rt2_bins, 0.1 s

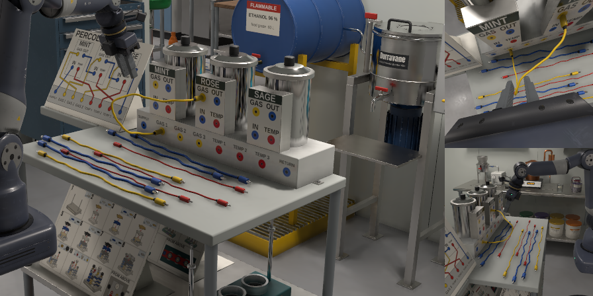R 575 134 247, 35 -2 -94, 1 -100 3, 24. Base. Camera -716 -1407 703, 70 64 -32, 68 -73 2

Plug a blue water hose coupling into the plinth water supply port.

0 129 131 126 129 127 135 199 128 128 128
